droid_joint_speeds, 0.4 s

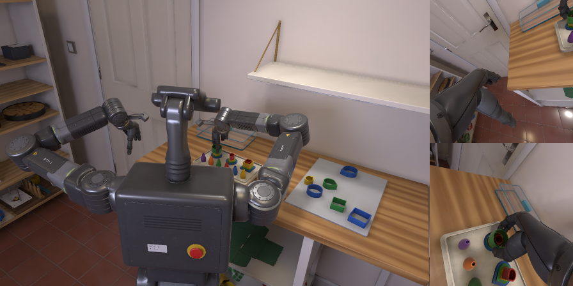R joints 111 25 -108 88 74 -58 60, 598 -64 60, 0 0 -100, 98 18 0, 41, tips 15 19 124, 24 75 125, 6 75 125, -10 43 56, -22 41 51. L joints 104 68 -78 123 74 -84 55, 447 272 135, 0 0 -100, -100 0 0, 96, tips 15 12 123, 21 -106 124, 4 -106 125, -13 -107 122, -28 -104 102. Torso joints 251. Base. Camera -617 -131 758, 87 5 -49, 8 -100 2

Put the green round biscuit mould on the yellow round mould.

[-0.07, -0.01, -0.02, 0.01, -0.08, 0.04, 0.06, 0.72, 0.000, 0.000, 0.000, 0.000, 0.000, 0.000, 0.000, 0.000, 0.000, 0.000, 0.000, 0.000, 0.000, 0.000, 0.000, 0.00, 0.00, 0.00, 0.00, 0.00, 0.00, 0.00, 0.00, 0.000, 0.000, 0.000, 0.000, 0.000, 0.000, 0.000, 0.000, 0.000, 0.000, 0.000, 0.000, 0.000, 0.000, 0.000, 0.000, 0.000, 0.000, 0.000]
